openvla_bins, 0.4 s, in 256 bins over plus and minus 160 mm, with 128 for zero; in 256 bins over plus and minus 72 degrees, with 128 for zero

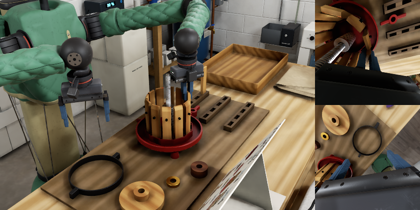R -211 43 1027, 4 87 49, -98 13 -15, 110. L 108 -33 1253, 5 87 49, 91 -24 34, 11. Camera 1629, -3 -87 -49

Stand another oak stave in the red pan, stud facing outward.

128 128 128 128 128 128 255 128 131 130 128 128 128 0
